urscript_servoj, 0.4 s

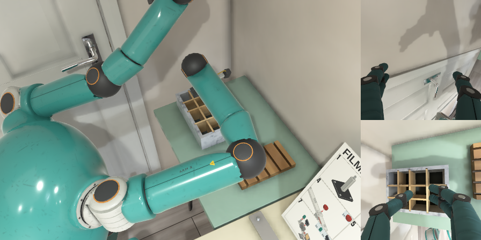R joints 124 64 -69 109 -95 85 4, 568 -100 146, 37 10 -92, -31 -92 -23, 31, tips 0 -25 146, 12 24 147, -12 24 146. L joints 164 -19 93 43 38 113 -128, 529 103 440, 13 81 -57, -20 -54 -82, 126, tips 0 75 145, 12 -74 147, -12 -74 147. Torso joints 308. Base. Camera -13 -714 1047, 38 53 -76, 73 -67 -11
servoj([2.1682, 1.1238, -1.2063, 1.8956, -1.6549, 1.4833, 0.0777]) # right
rq_move(192) # right
set_thumb([0.000, -0.025, 0.146]) # right
set_index([0.012, 0.024, 0.147]) # right
set_middle([-0.012, 0.024, 0.146]) # right
servoj([2.8546, -0.3388, 1.6230, 0.7530, 0.6576, 1.9684, -2.2355]) # left
rq_move(0) # left
set_thumb([0.000, 0.075, 0.145]) # left
set_index([0.012, -0.074, 0.147]) # left
set_middle([-0.012, -0.074, 0.147]) # left
set_torso([0.308])
set_base([0.000, 0.000, 0.0000])

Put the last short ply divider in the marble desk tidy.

servoj([2.1572, 1.2340, -1.1513, 2.2493, -1.8842, 1.4096, 0.3664]) # right
rq_move(162) # right
set_thumb([0.000, -0.033, 0.146]) # right
set_index([0.012, 0.032, 0.147]) # right
set_middle([-0.012, 0.032, 0.147]) # right
servoj([2.8542, -0.3383, 1.6232, 0.7519, 0.6574, 1.9689, -2.2358]) # left
set_base([0.000, 0.000, -0.0001])
